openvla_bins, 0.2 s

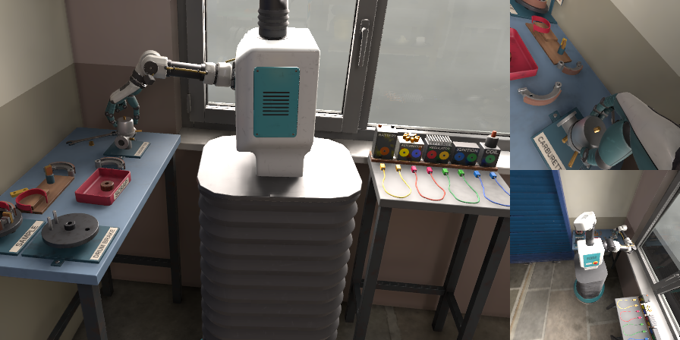R -444 -164 1579, -4 88 47, -95 11 -29, 50, tips 15 13 124, 24 78 125, 6 77 125, -10 43 56, -22 42 51. Base. Camera 727, 4 -88 -47

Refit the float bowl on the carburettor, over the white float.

128 127 128 128 128 128 129 127 115 130 129 134 129 128 135 130 128 128 128 128 128 128 128 128 128
